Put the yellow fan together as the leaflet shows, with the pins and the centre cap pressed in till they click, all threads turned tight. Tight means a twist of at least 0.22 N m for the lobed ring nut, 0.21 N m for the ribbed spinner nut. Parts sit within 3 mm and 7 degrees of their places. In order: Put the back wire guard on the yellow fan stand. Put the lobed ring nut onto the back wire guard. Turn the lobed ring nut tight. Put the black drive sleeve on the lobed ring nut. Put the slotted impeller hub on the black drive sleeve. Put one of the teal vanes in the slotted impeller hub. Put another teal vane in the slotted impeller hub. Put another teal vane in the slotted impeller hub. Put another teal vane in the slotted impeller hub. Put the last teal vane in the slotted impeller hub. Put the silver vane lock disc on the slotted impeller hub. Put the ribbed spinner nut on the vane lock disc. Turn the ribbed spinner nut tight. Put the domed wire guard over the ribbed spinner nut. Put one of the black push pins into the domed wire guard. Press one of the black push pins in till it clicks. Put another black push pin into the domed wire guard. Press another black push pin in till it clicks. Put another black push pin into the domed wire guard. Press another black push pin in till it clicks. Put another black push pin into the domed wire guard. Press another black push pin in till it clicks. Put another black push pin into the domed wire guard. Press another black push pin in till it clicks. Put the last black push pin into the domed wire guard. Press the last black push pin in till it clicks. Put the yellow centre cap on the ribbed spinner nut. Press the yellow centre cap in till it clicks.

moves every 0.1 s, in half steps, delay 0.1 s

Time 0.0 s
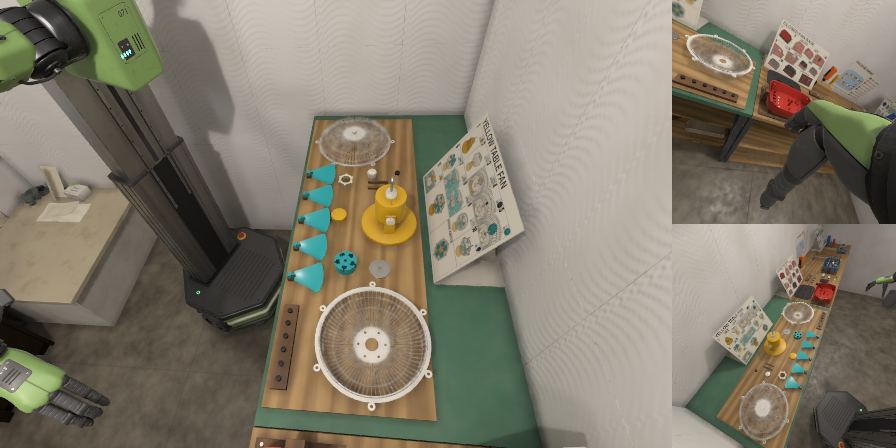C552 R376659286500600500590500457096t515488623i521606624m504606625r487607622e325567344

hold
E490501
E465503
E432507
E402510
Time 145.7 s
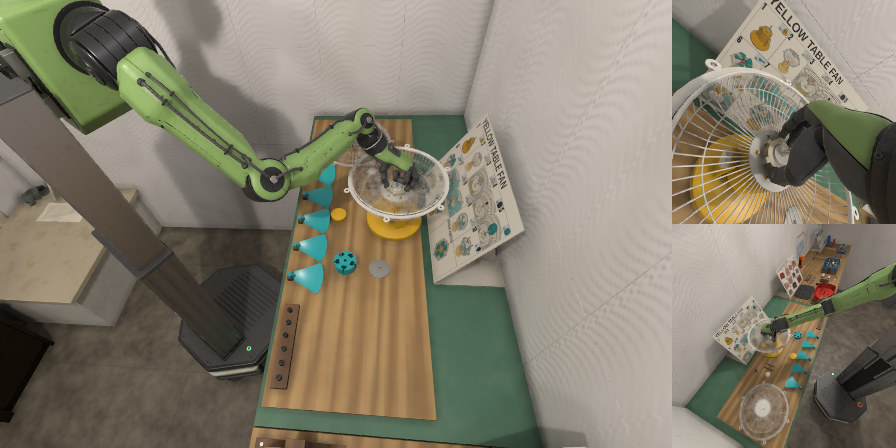C552 R532683424501598483599496485044t517517624i524579625m506573625r490541562e453633384

R498500492527566496500t503520497m500489498r500501497
R495502492518554497500t507520497i498491499
R495502492513540499500
R494502494507524500500t511521496m499488497r500501498
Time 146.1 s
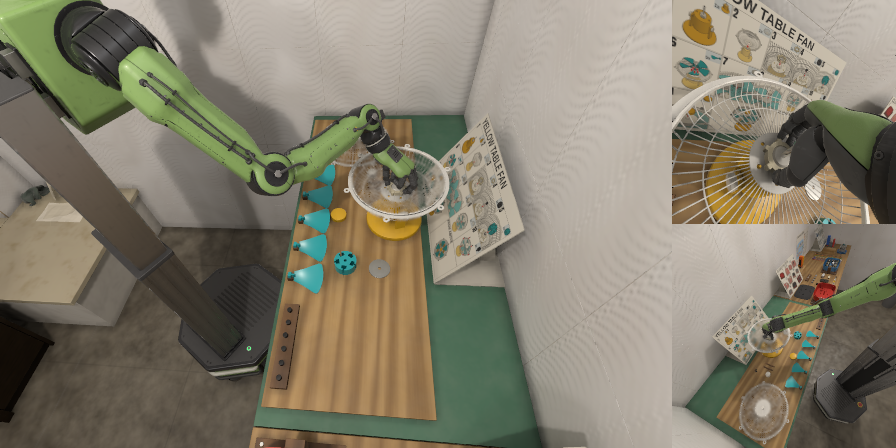C552 R533683424501600500583500444043t510516624i525576626m507572625r490541558e455633388

hold
Rt514521496
hold
R497502498502508501500
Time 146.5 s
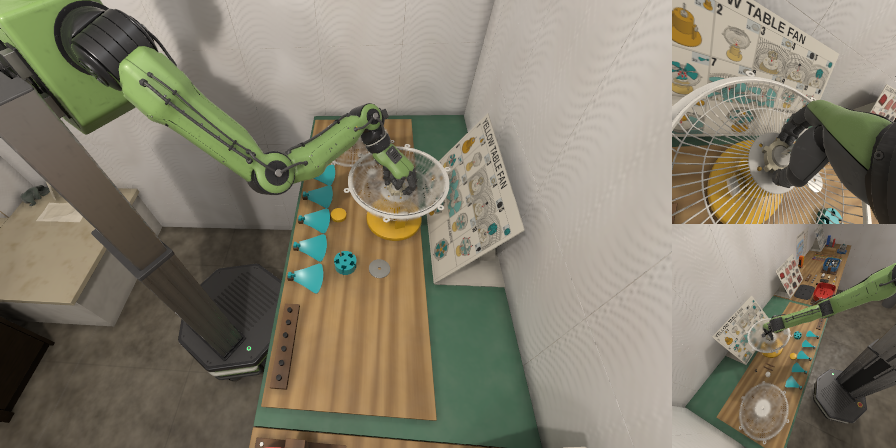C552 R532683424502600503578501437043t510516624i523575625m508573625r490542556e455633389

R496502495506528502500t515521496r500501499
R494500494511548502500
R494500494510558504500
R493502493508558505500t511522495i500492499m496483495
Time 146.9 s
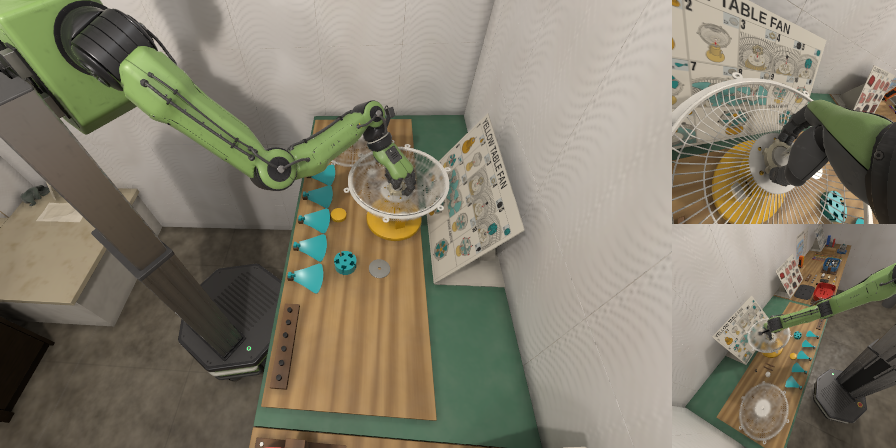C552 R533682424503600507566504425041t515517624i523574625m509573626r490543555e456632392

R491506492506550506500t502518496i500492498m496484495
R488508490501538506500t501519496i500492498
R485506493500522504500t497516496i500492498m497483495
Ri500494499m497483495
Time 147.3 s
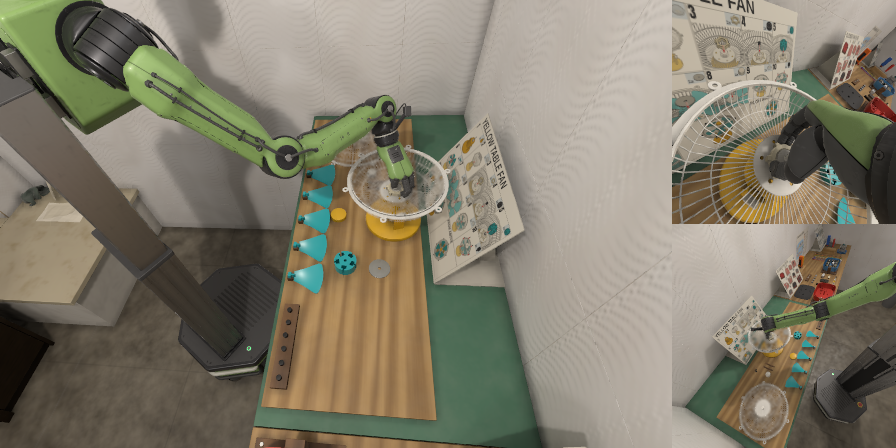C552 R534682423504599512537509408031t518525623i522568624m509573626r490543555e460630399

Rt500516496
Rm496483495
hold
Rt500508498i500498499m498492498
Rt500499500i500501500m501500500
Rt500498500i500502500m500502500
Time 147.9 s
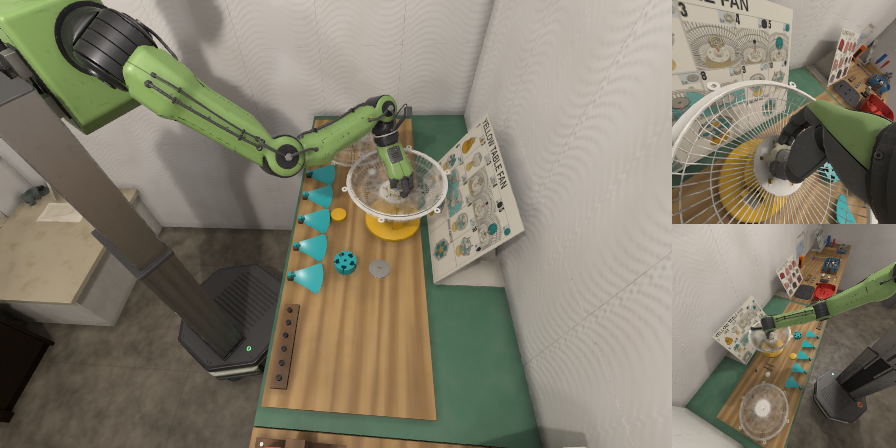C552 R533682423504599511535509407030t518525624i522568624m510573626r490543555e460629400

Rt500496500i500503500m499503500
Rt499495500i500504500m499503499
Rt498489501i500510501m499508499r500499503
Rt497481501i500518501m497516499r500497506
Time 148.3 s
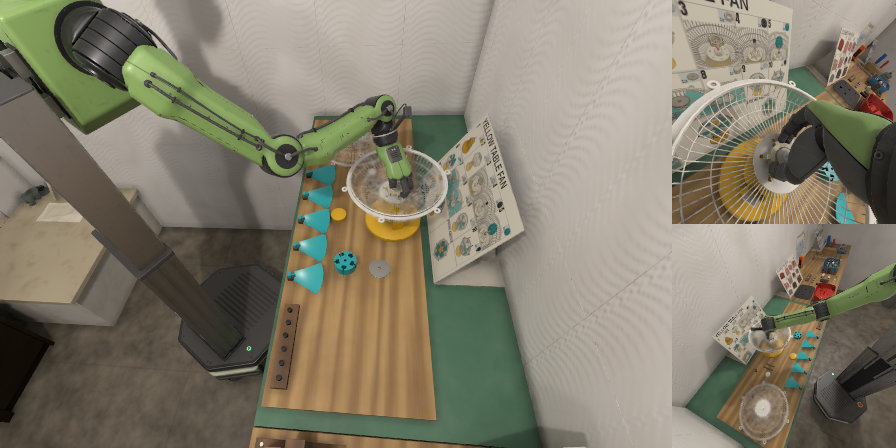C552 R533682423503599511535509407037t519522623i523571624m512577626r490543555e460629400

Rm496518499r500498507
Rt496485500i500511500m497511499r500498506
Rt498495500i501504500m497504500r500499505
Rt499499500m498498500
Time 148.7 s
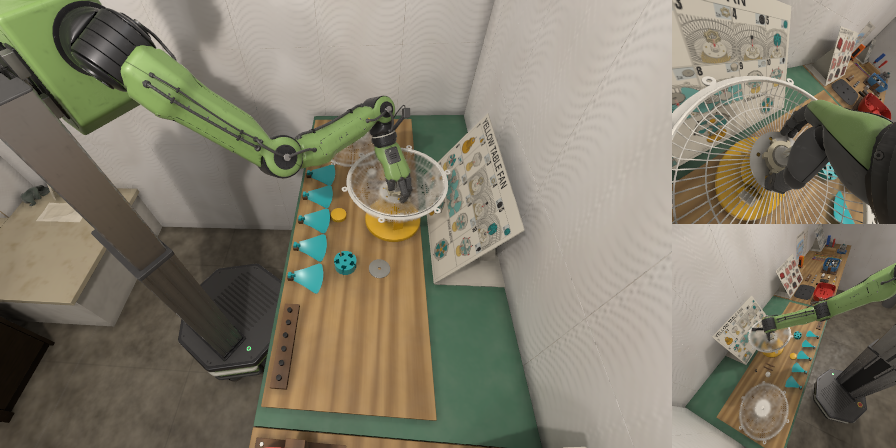C552 R531683423503599511535509407072t516504624i523589625m508594625r490541562e460630400

Rm498496501r500500502
R498498499498486499500m499495501
R492498497495462497500
R494498498492444497500m500498500
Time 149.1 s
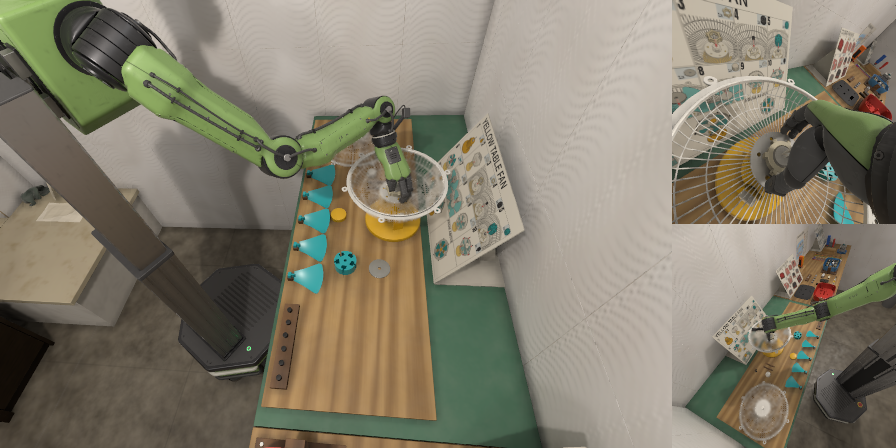C552 R532683423502599510538508408073t515503624i524590625m506591625r490540566e459630399

R497498501489440498500m501500500
R500500504491448499500
R501504506490460501500
R502504504494476501500
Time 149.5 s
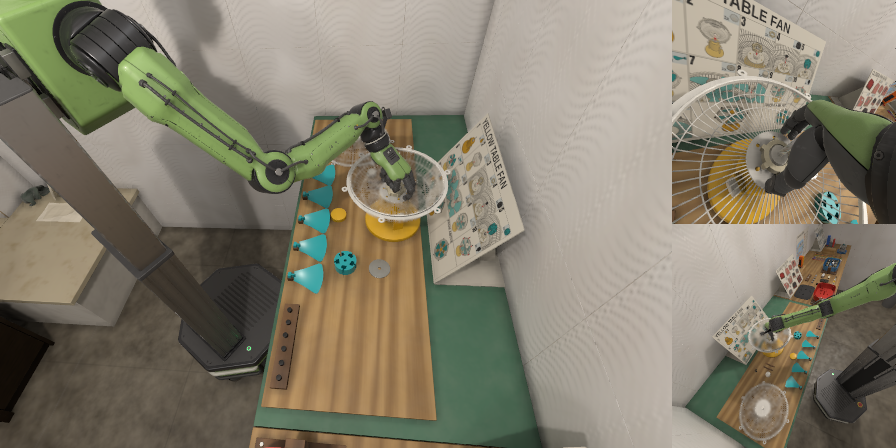C552 R531682422501600504571502430072t515503624i524590625m506590626r490540566e455633389

R501504503497490501500
R497502501500498500500
R498502499
R500500500
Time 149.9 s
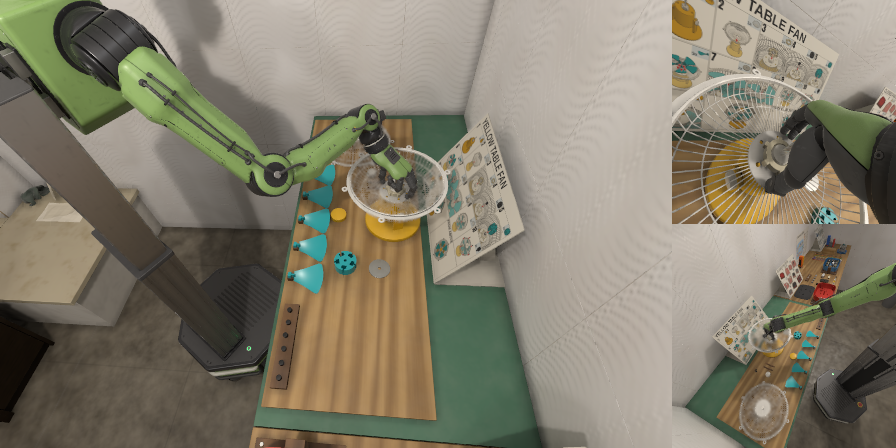C552 R531683423500600501579501438072t515503624i524590625m507590626r490540566e454633388

hold
Ri500499500m500499500
Rt500505500i500495500m500495500
hold
Ri500495500m500495500
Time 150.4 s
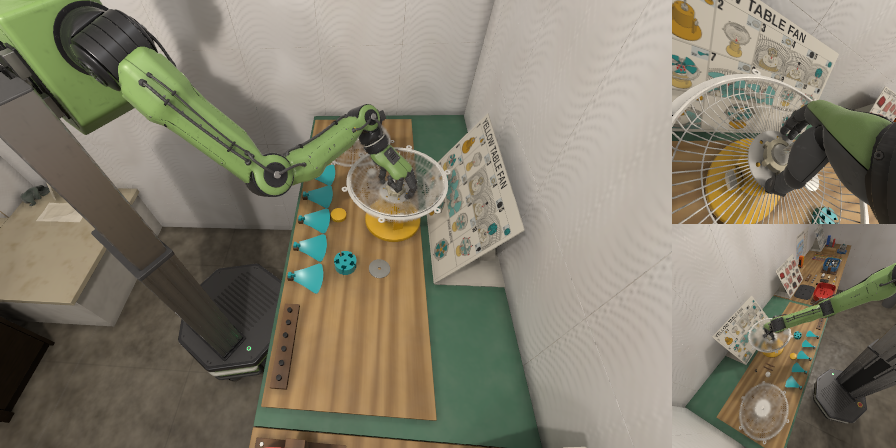C552 R531683423500600501579501438072t515503624i524590625m507589626r490540566e454633388

Rt500504500i500495500m500495500
Rt500504500i500495500m500495500
Rt500504500i500495500m500495500
Rt500504500i500495500m500494500
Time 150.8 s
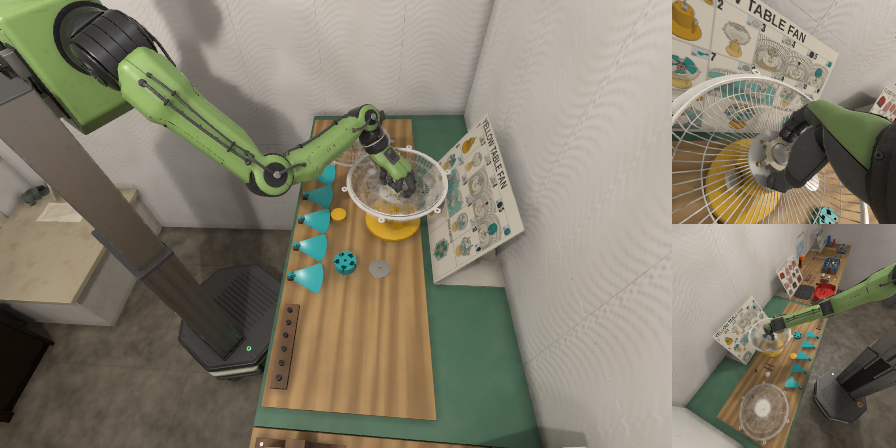C552 R531683423500600501579501438058t515509624i524582625m507582626r490540566e454633388

Rt500504500i500499500m500494500
Rt500504500m500494500
Rt500504500i500501500m500494500
Rt500504500m500499500
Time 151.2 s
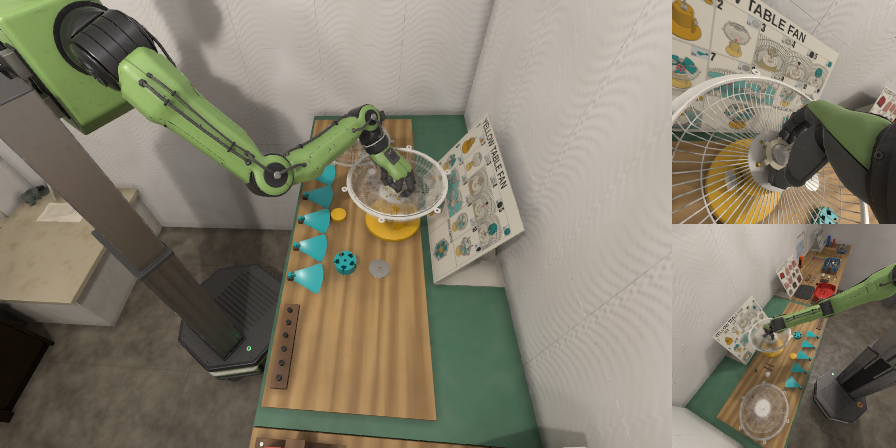C552 R531683423500600501579501438049t515514624i524581625m507575626r490540566e454633388

Rt500504500
Rt500501500
Rt500508499i499495500m499492498r500500499
Rt501517497i499490499m499488496r500500497
Rt501524494i499487498m499485495
R498500499503508499500r500500497
R499502497506522499500t502525494i499488498m500485495r500500497
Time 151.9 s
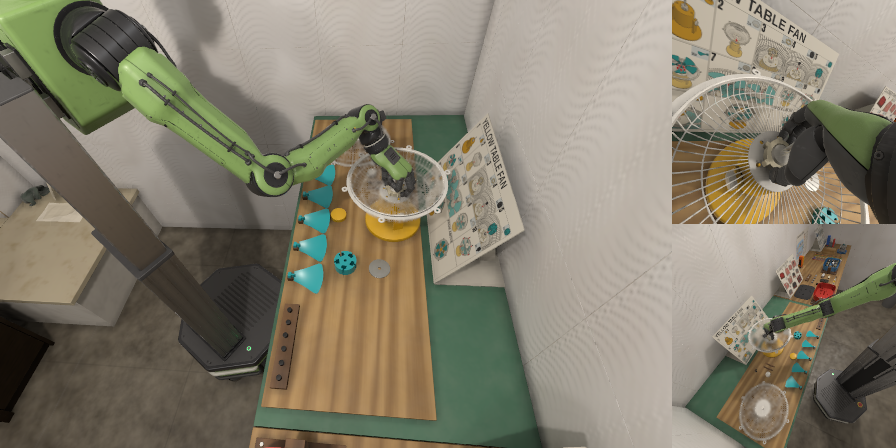C552 R531683423500600501579501438044t515518624i524579625m506573625r490540563e454633388

R499502497507532500500m499485496
R499500497507536500500t505525495r500500497
R498502496507532500500t508525495r500501497
R495500497504524500500
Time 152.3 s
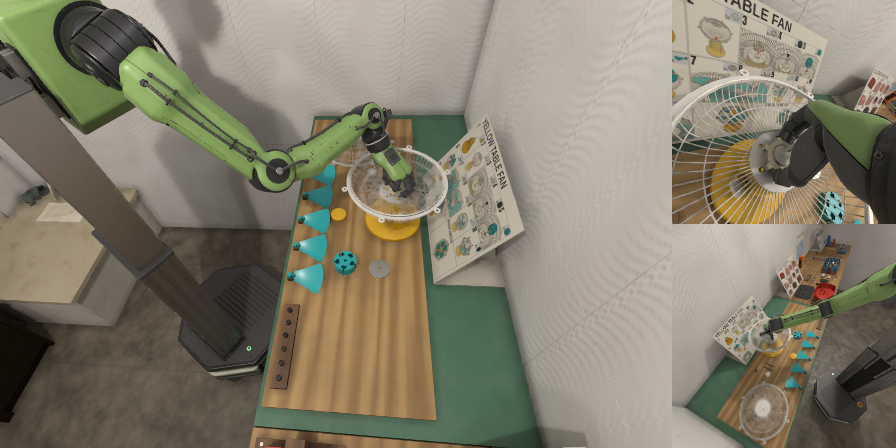C552 R531683423502600506566504425043t509517624i524577625m508574626r490540560e456632391

R495500497502516501500t514526494i499493499r500501498
R495502497501510503500t516526494r500501498
hold
Rt518526494i500496500m496484495r500501499
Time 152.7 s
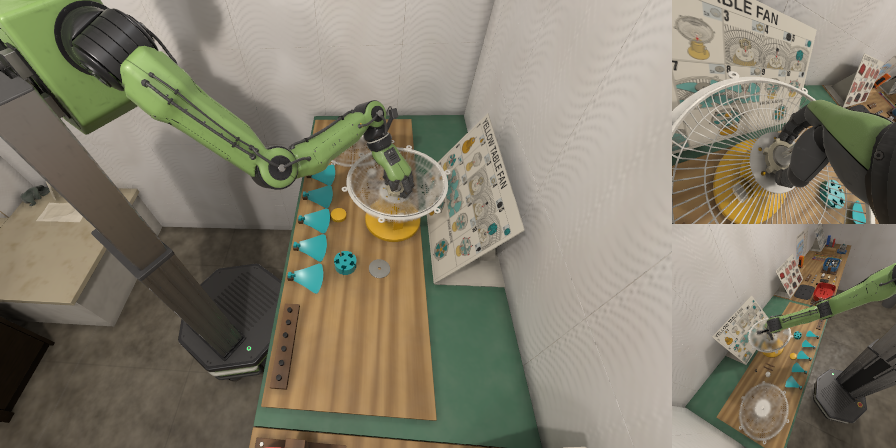C552 R532683423503600508558505419041t506518624i523574625m509574626r490541557e456632393

hold
R496502495501518503500t520526494r500501499
R494500494502536504500
R494500494504542505500
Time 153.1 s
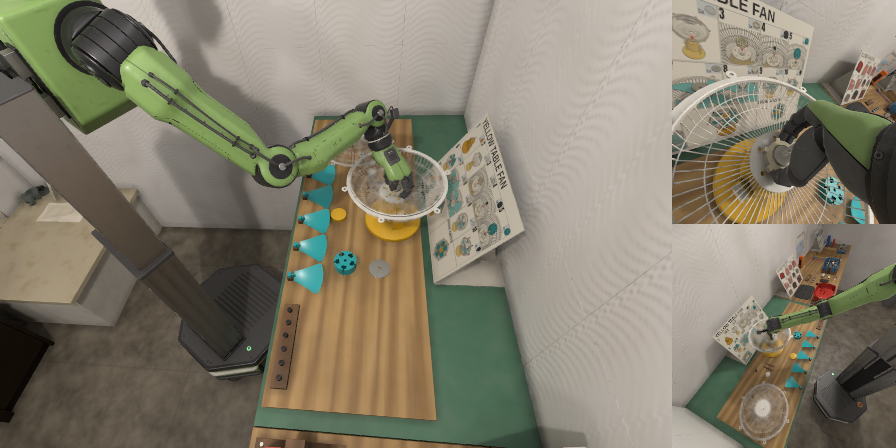C552 R532683423503600509553506416041t513518624i523574625m509575626r490543556e457632393

R493504493501536506500t514527493i499492498m495479493
R489506491500524504500t504521496m496481495r500500501
R489508488t504521495i500491498m496480494
Rt505523495m496479494
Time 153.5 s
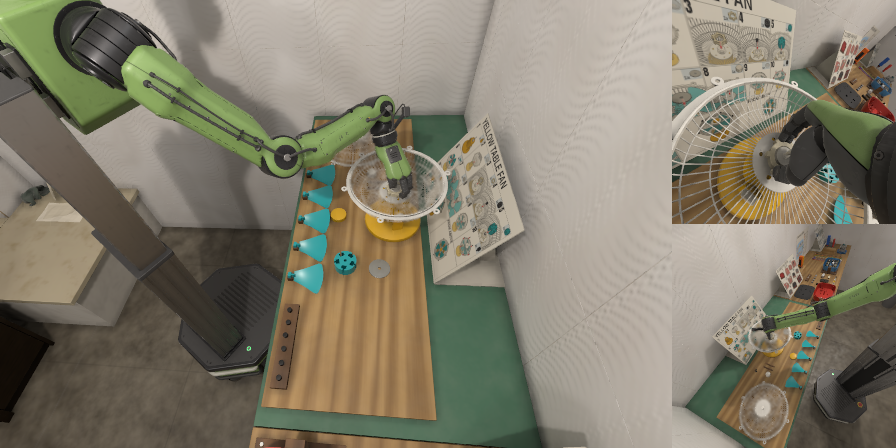C552 R532682423502599511537509408038t511521623i522573625m510576627r490543556e460630399

hold
R486508489497506501500t506524494i500491498m496479493
Rt506520496i500494499m496483494
Rt505504500i500505501m497496497r500498504
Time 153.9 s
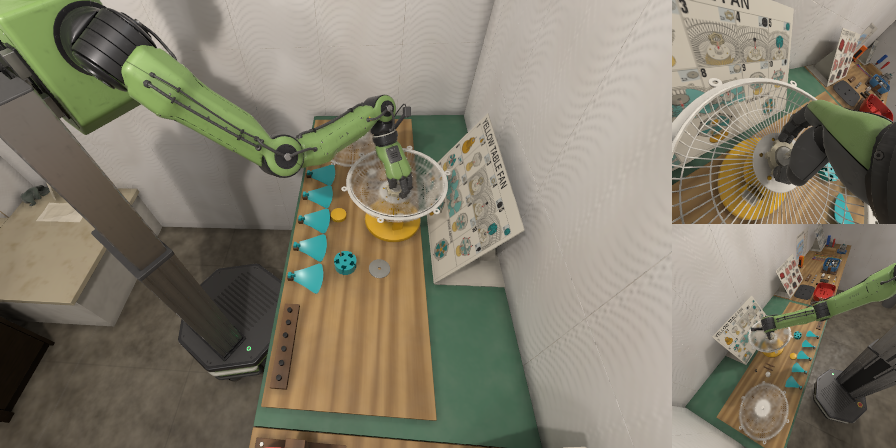C552 R532682423503599511536509407038t510521624i523572625m510576627r490543556e460630400

Rt505487501i501515501m497509498r500497507
Rt505482501i501517500m498514498r500499506
Rt506478501i501515500m497513499r500499506
Rt504477500i500506500m497509499
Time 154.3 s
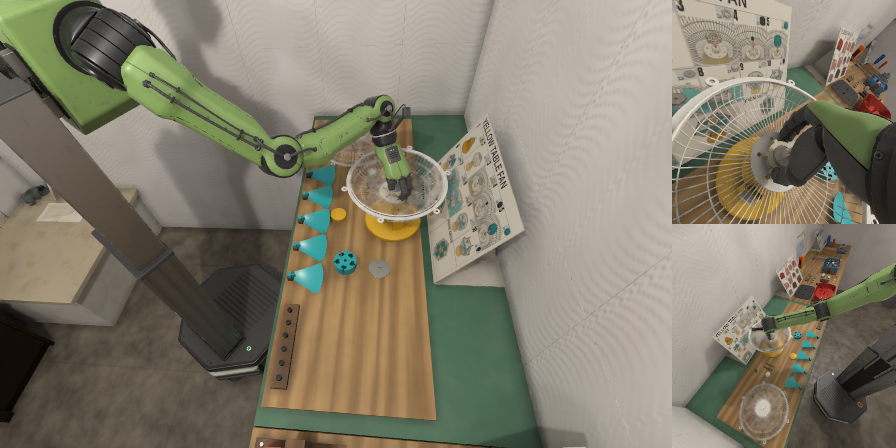C552 R531682423502599511535509407058t514514624i524587625m508587625r490541563e460630400

Rt501490499m498503500
R500502496t499500500m498502500
R499492497t499505500
R498480499497500501500m499502501
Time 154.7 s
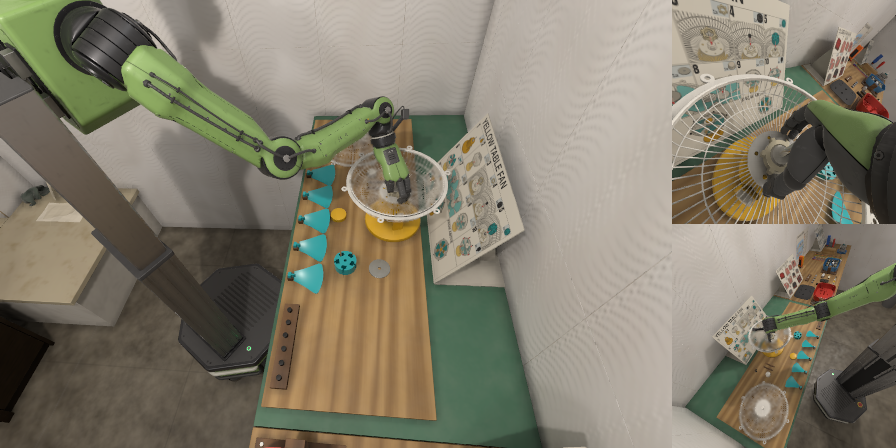C552 R531683422502600509534508406076t516500624i524590626m506590625r490540566e459630399

R502466501m500500501
R502458501498502499500
R501448503497500498500
R499438502
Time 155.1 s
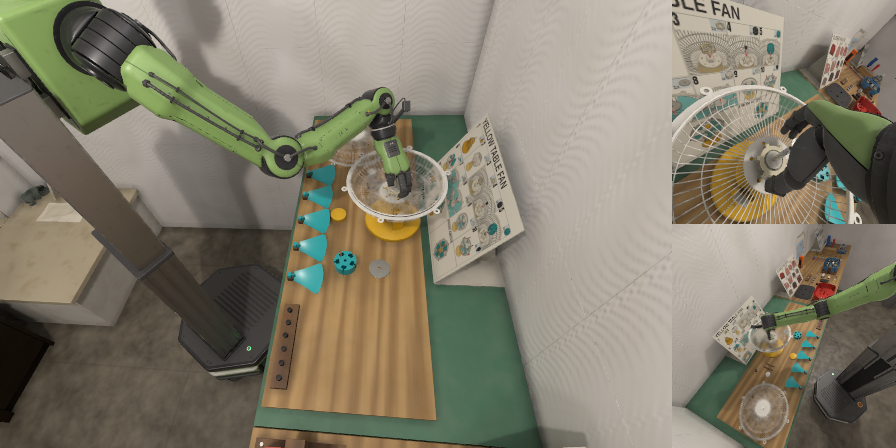C552 R531675422503600508534506406072t516503624i524590626m506591626r490540566e460629398

R500442500497496498500m500499500
R500458500
R498478499498496499500
R500490500
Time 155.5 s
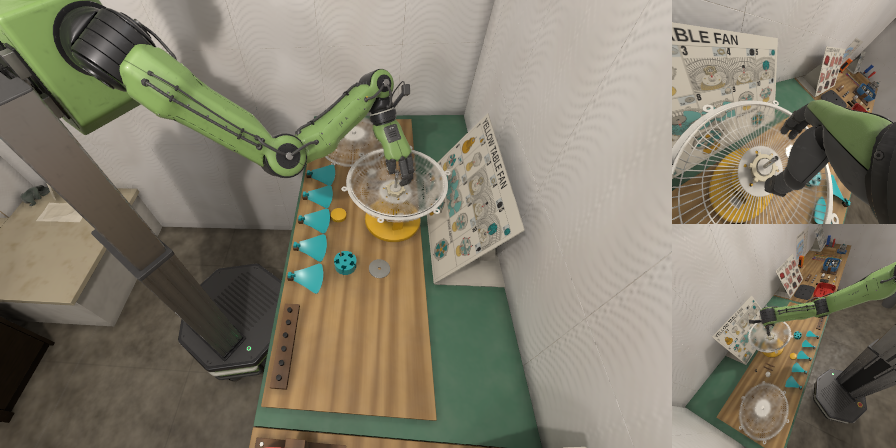C552 R531665422504600506536504407072t515503624i524590626m506590626r490540566e462627396

hold
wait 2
Rt500499500i500501500m500499499
Rt500496500i498505500m499484495
Rt500490500i495511499m499467481
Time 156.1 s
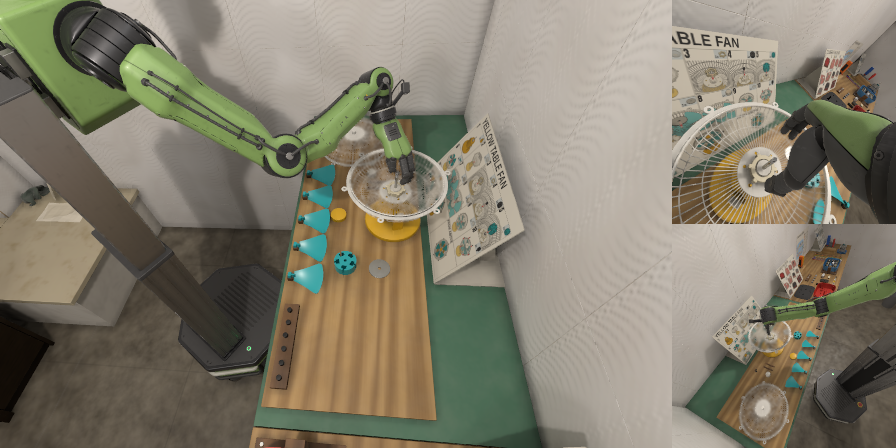C552 R531664422504600506537504407072t515503624i524590626m506590626r490540566e463627396

Rt500487499i493513498m500457459
Rt500488499i494510498m501470456
Ri496505499
hold
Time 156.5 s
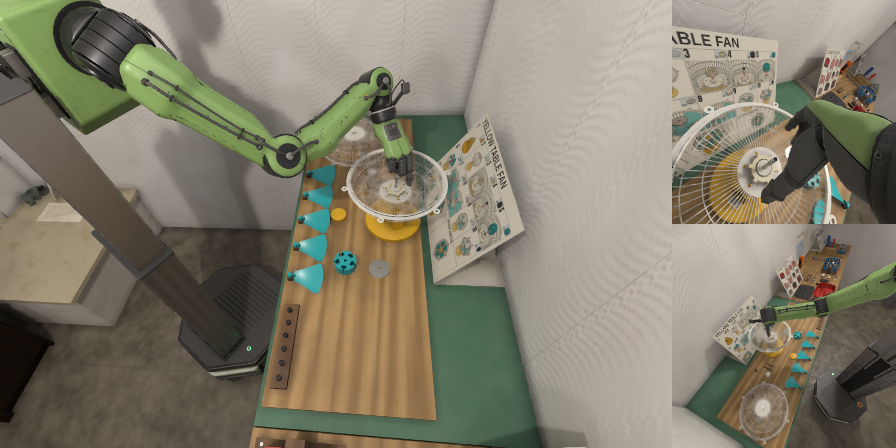C552 R531664422504600506537504407069t515492624i518603624m505550596r490540566e463627396

Rm500499496
Rt500503501i500499500
R499496502500498500500t500514502i500491502
R502488501499494497500t500516501i500488502
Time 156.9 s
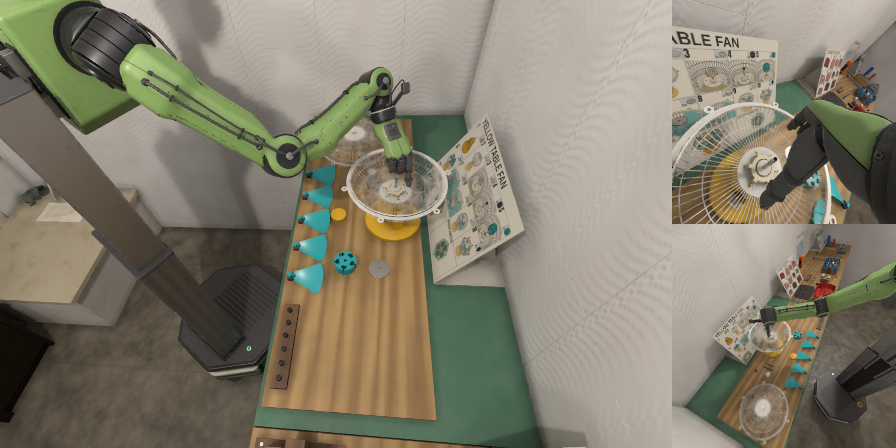C552 R531664422504600506537504407071t515488623i515605624m506543575r490540566e462627396

R500476500498488492500t500513499i500489500
R498462499498484489500t500508494
R497458501496486491500t500509489
R496464500497490493500t500511484i499494489
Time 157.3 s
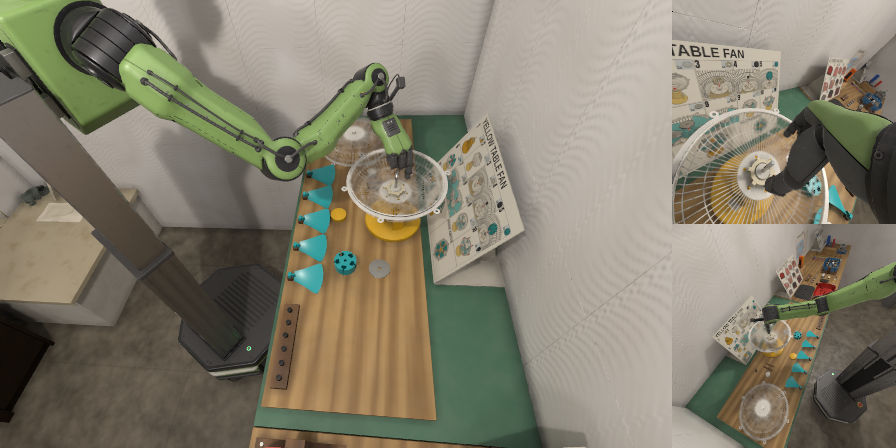C552 R531659422509599505544501410046t516505623i515589627m506543575r490540566e462626392

R497478501498494496500t500510487i500489482
R499492502t501511492i501490484
Rt501510497i502491491
Rt501506499i502490498
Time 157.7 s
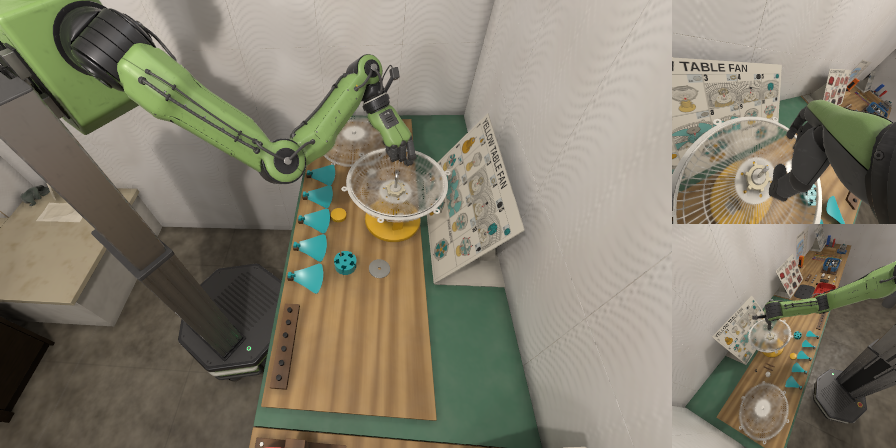C552 R531654422512599504549498413028t516518607i516578610m506543575r490540566e463626390

Ri500494499
Rt500499500i500495500 B500500502
Rt500499500 B500500511
Rt500501500 B500500524
